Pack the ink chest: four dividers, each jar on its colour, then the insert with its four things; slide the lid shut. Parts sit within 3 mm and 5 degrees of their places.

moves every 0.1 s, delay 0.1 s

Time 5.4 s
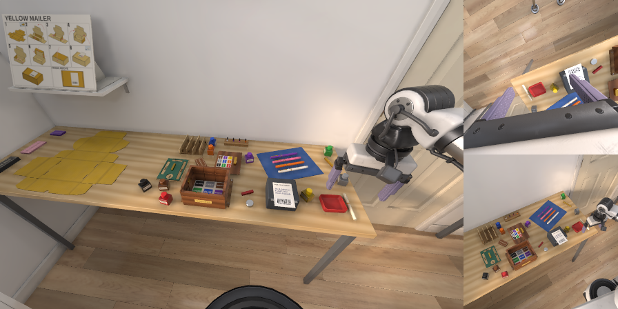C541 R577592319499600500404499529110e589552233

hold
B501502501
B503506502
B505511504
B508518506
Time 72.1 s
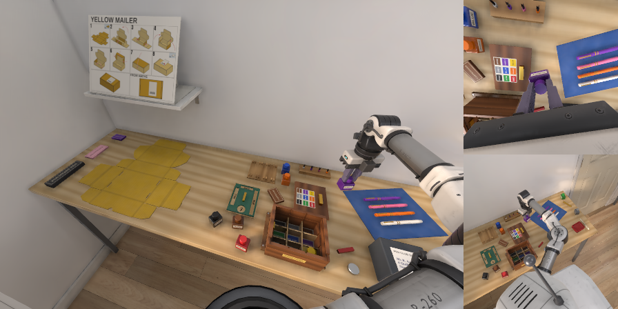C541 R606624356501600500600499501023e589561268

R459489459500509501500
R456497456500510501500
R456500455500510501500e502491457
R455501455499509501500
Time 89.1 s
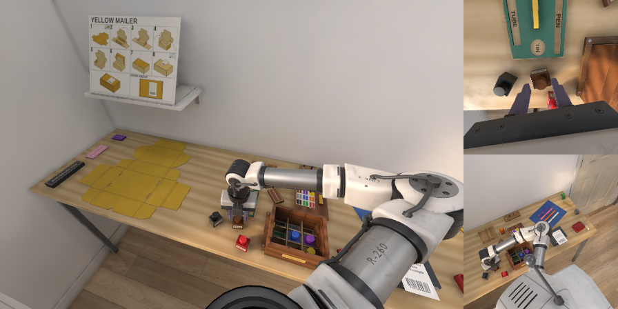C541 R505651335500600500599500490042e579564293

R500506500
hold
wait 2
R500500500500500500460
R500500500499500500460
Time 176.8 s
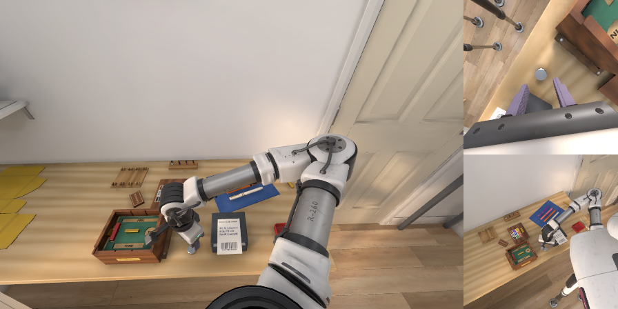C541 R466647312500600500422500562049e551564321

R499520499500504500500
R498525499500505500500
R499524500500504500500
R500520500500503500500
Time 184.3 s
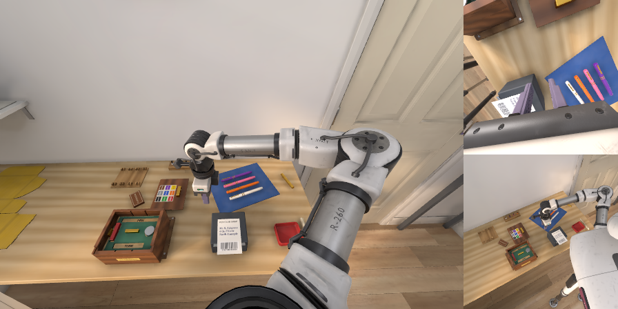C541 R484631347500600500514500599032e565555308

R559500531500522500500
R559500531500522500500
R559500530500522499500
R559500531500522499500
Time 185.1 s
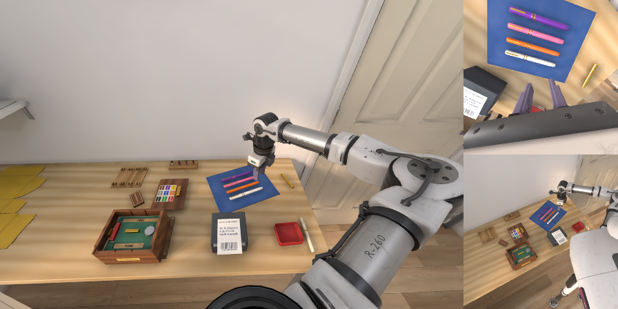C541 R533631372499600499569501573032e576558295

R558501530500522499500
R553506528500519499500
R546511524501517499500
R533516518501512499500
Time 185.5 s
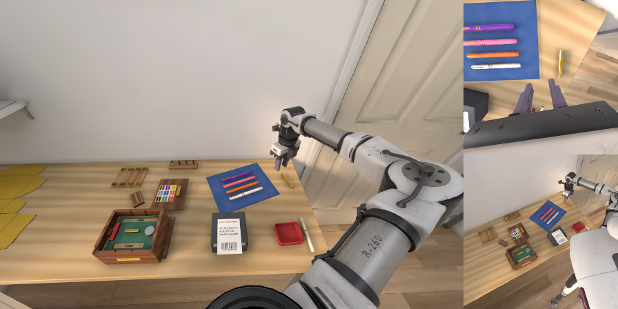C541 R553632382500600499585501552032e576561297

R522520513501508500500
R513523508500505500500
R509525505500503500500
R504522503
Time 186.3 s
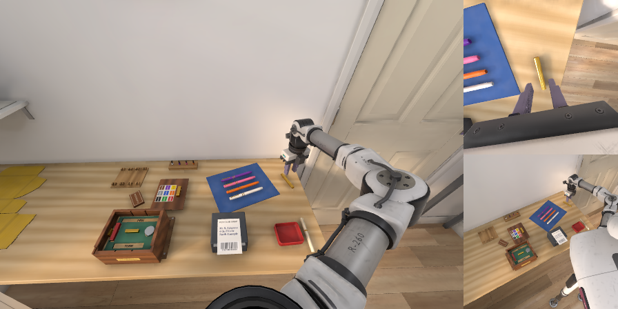C541 R566647389500600500592500538032e574570301

hold
R499505500
R499511500
R500521499
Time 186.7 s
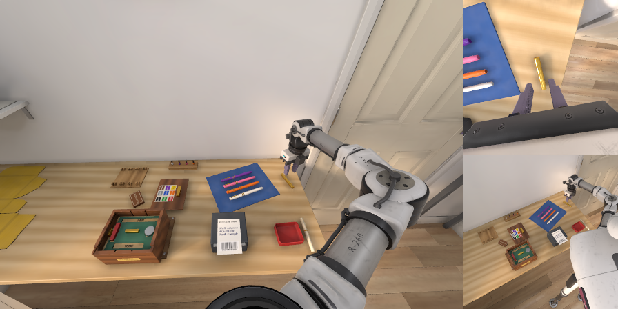C541 R565648388500600500592500538032e574571301

R501526499
R500527499
R500522500
R500516500
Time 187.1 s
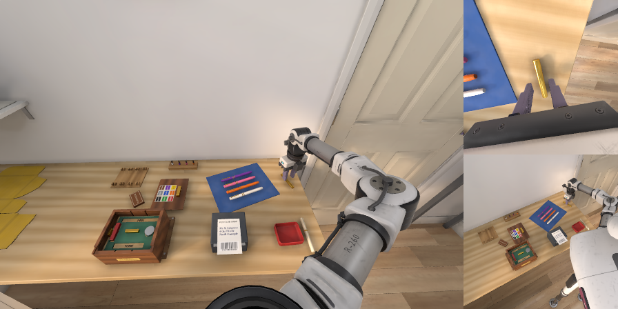C541 R565657388500600500592501538032e574576302

R500511500
hold
hold
hold
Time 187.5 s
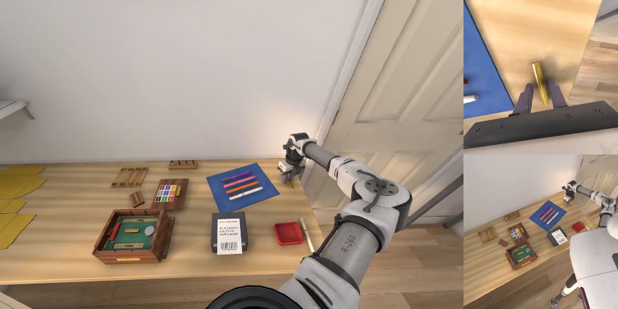C541 R565662388500600500592500538032e574579303

R500500500500500500478
hold
hold
hold
hold
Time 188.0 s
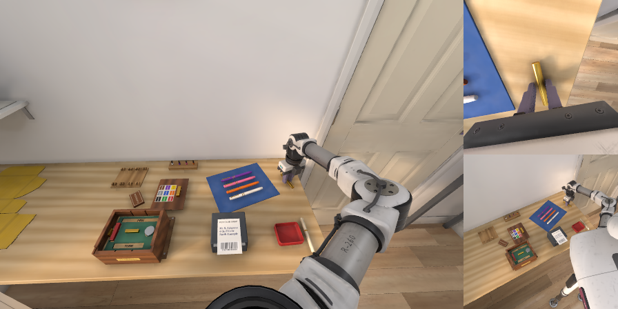C541 R565662388500600500592500538015e574579303

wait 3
R500494500
R500485500
R500471500
R499459500
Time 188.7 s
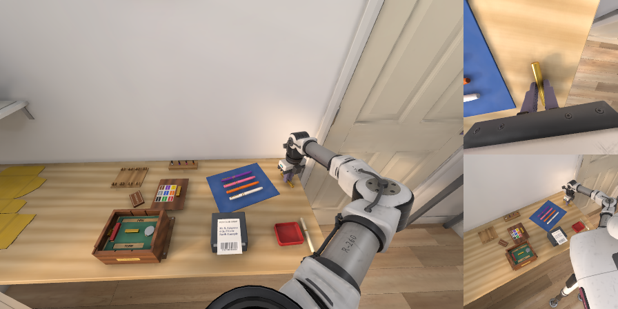C541 R565658388500600500592500538014e574575302

R496447498500499500500
R490443494500498500500
R477451487500495500500
R464465480499492500500
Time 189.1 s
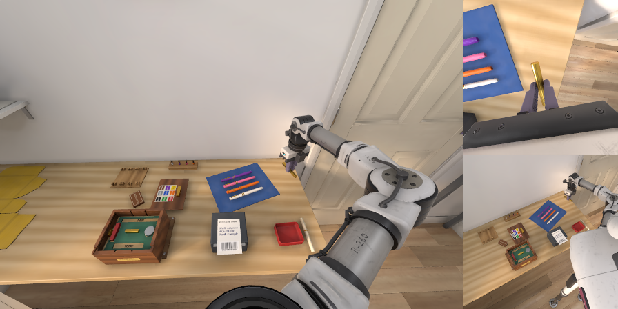C541 R563637387500600500592500540014e576563298

R452481475499489500500
R446492471499487501500
R442499468500486501500
R442500468500486501500
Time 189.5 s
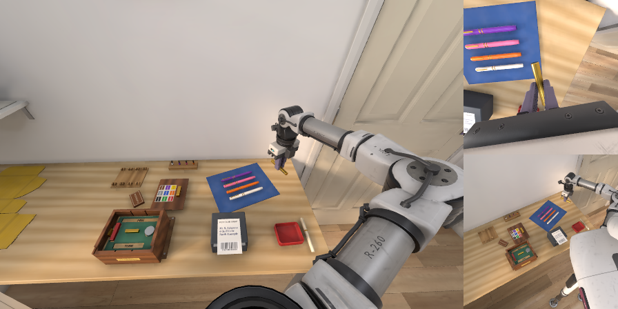C541 R546630378500600500585500552014e576558295

R442500468500486501500
R442501469499486501500
R442501469499486500500
R442501469500486500500
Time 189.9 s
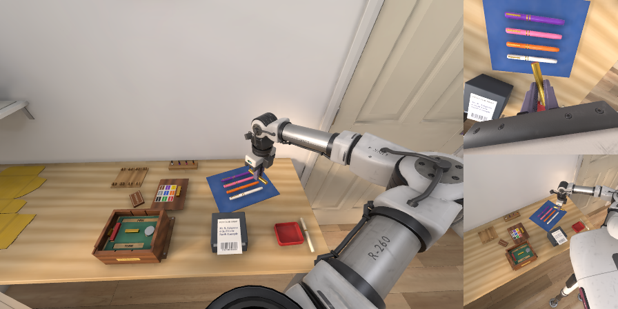C541 R522630365500600500573500568014e575554295

R441500468500487500500
R442500468500487501500
R442500469499486501500
R443500469499486501500
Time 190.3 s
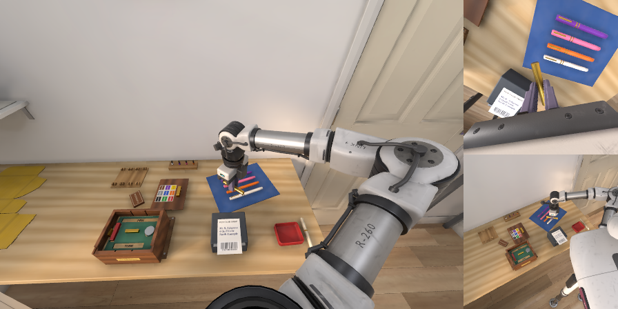C541 R498630352500600500559500581014e569552302

R442500468500486500500
R442500468500487500500
R442500469500487500500
R442500469500486501500
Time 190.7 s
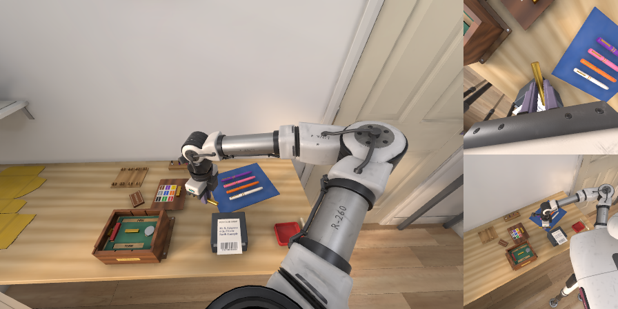C541 R474630339500600500542500591014e557551313

R442500468500486501500
R442499468500486500500
R443499468500486500500
R443500469500487501500
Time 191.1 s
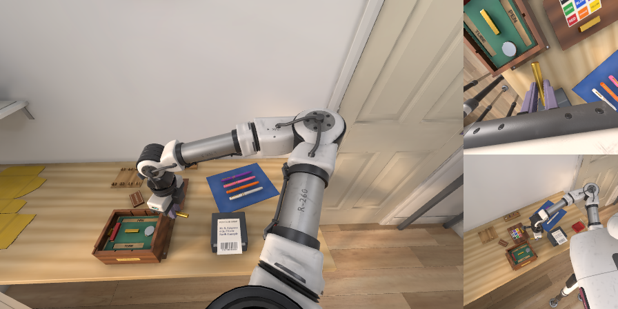C541 R451630326500600500523500597014e537551325

R445501470500487501500
R449502472500488500500
R458505477500490500500
R469508483500493501500
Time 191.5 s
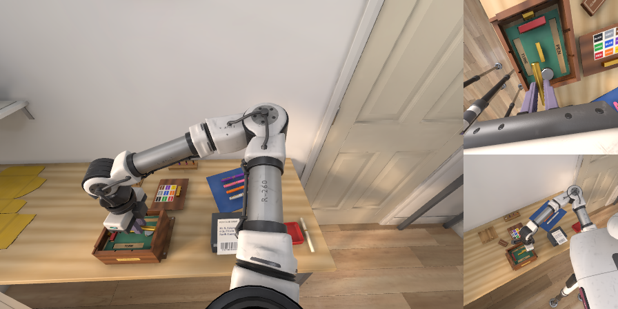C541 R426630313501600500503500600014e509552332

R481510490500495501500
R489510494
R495507497500499500500
hold
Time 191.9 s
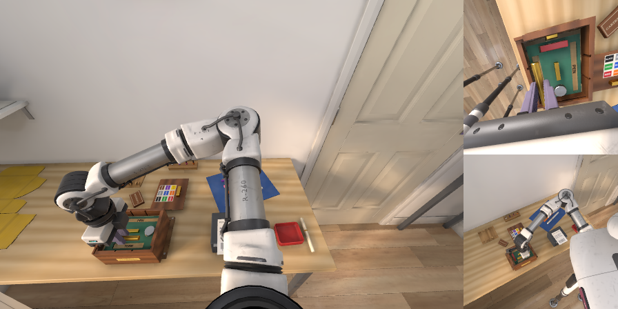C541 R419634309500600500497500600014e502554333

hold
hold
R500504501
R500509501
R500516500
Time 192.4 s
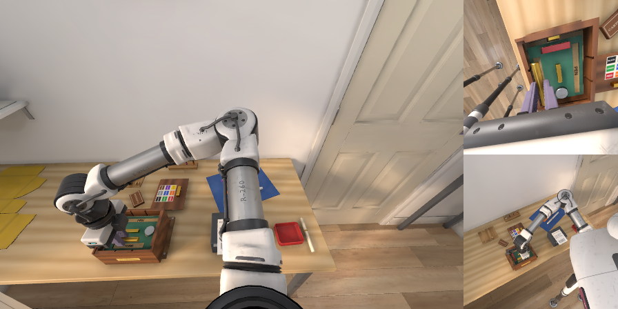C541 R418635309500600500497500600014e502555333

R500520500
R500518500
R500512501
R500508500
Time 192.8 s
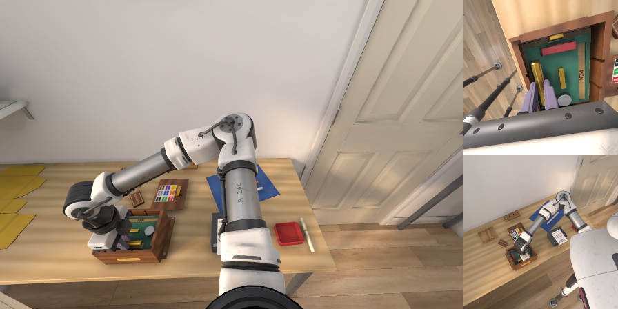C541 R418643309500600500497500600014e500559334

R500506500
hold
R500502500
hold
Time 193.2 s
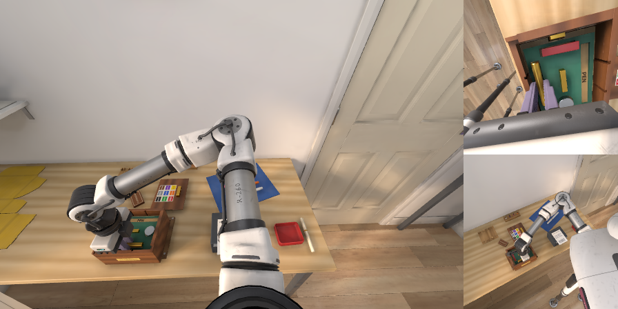C541 R418644309500600500497500600014e500560334

hold
R500500500
hold
hold
hold
R500500500500500500510
R500500500500500500504
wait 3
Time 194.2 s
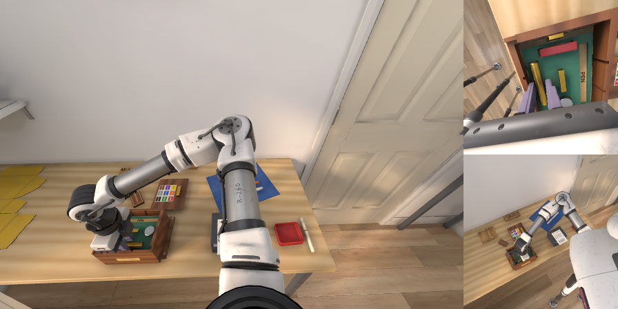C541 R418644309500600500497500600018e500560334

hold
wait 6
R500495500
R500488500
R500480500
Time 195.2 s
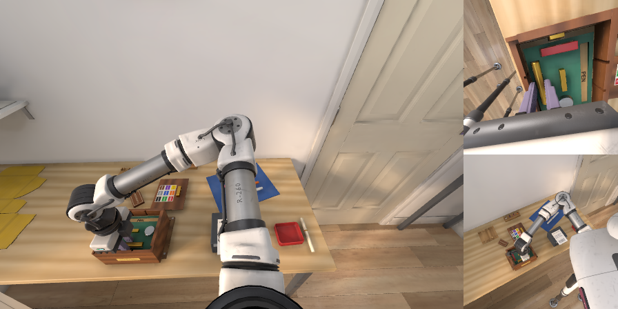C541 R418643309500600500497500600017e500559334

R500477500
R499481500500497500500
R498489501500493500500
R495495502500486500500
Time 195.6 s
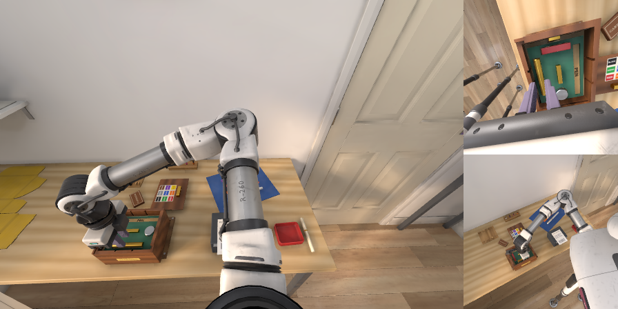C541 R418635309500600501492499600018e501555333

R493499503499479500500
R491500503499473500500
R490501503499470500500
R489500503500469500500
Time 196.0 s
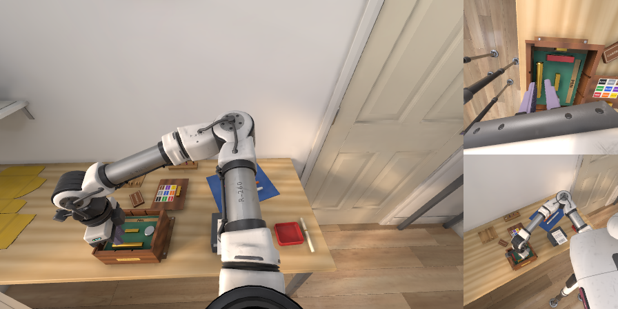C541 R414635310500600499458501591018e499558333

R489500504500468500500
R490500504499468500500
R490500504499468500500
R489500503499468500500
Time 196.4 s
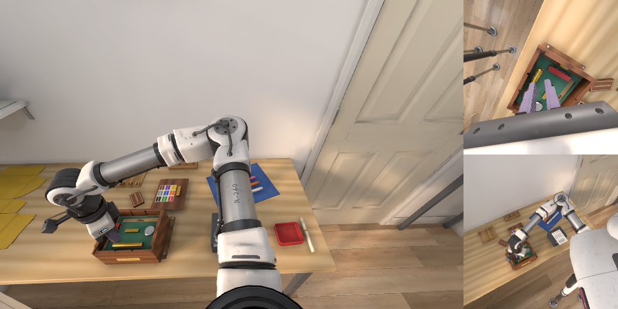C541 R410635312500600498423501564018e496561334

R489500503500468500500
R489500504499469501500
R490500503499469501500
R491500503499472501500
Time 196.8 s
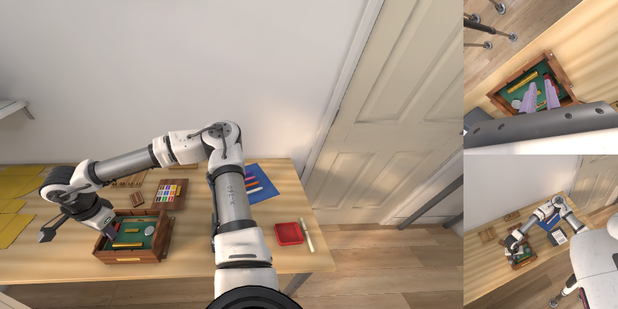C541 R406635313500600497404501529018e493563334

R492500502500476500500
R494500502500483500500
R496500501500489500500
R499500501500495500500
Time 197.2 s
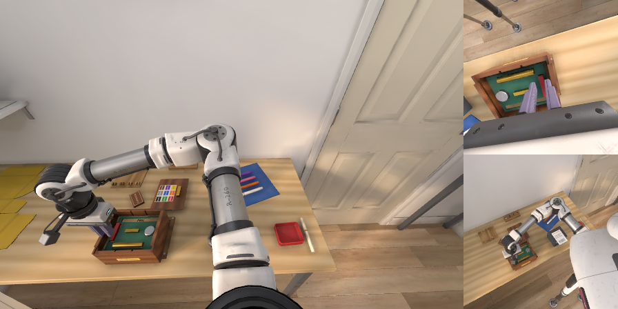C541 R403635314500600497400500499018e490565334

hold
hold
hold
R500505501
R500510501
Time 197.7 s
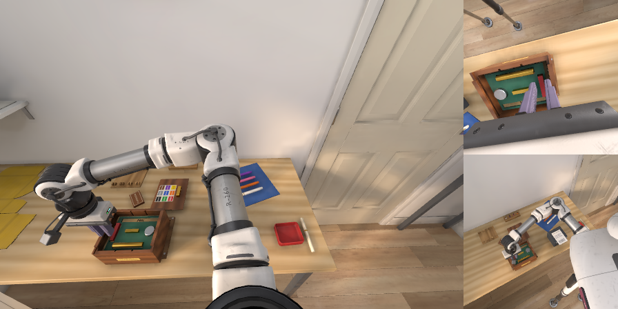C541 R403635314500600497400500496018e490566334

R500514501499500500500
R501513501
R501508501
hold
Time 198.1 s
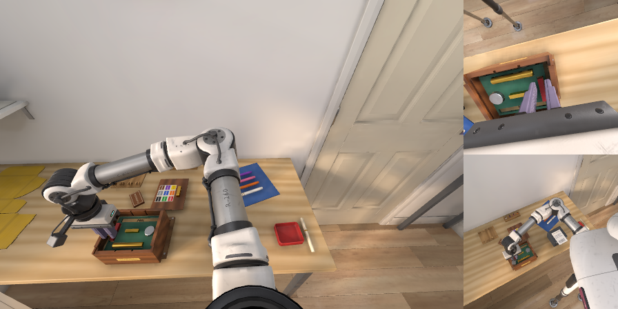C541 R404640315500600496400500496018e490569334

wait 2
R500501500
R500502500
R499504500
R499505500
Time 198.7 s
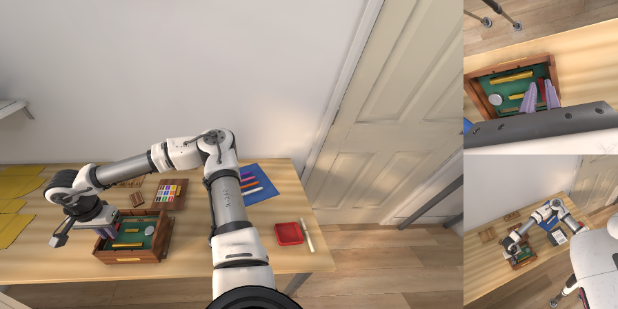C541 R403640315500600496400500496018e490569334

R500506500
R500505500
R500505500
R500505500
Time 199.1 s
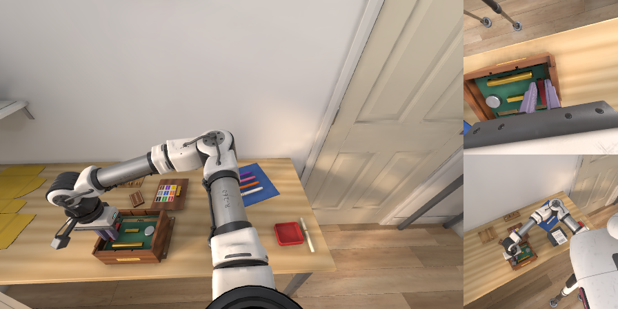C541 R403642315501600496400500496018e490570335

R500500500
hold
hold
hold
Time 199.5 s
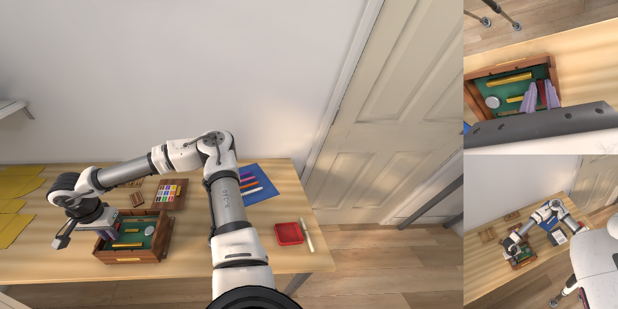C541 R403643315500600496400500496017e490570334

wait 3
R500500499
R501500498
R501501497
R501502498
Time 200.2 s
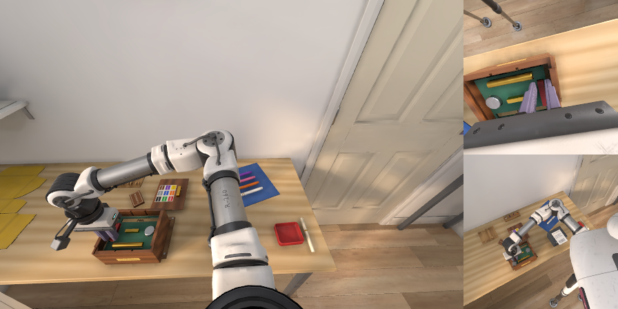C541 R404643314500600496400500496018e490570335

R500503499
hold
hold
hold
